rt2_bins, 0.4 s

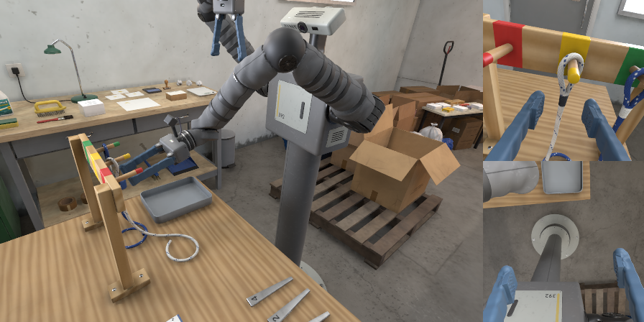R 327 -94 507, 0 0 -100, 17 -99 0, 124. L 708 35 238, 96 9 -28, 10 -100 0, 50. Camera 808 716 627, -49 -73 -48, -84 55 3

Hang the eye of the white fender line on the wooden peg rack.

0 128 128 128 128 128 128 0 85 124 134 128 128 128 152
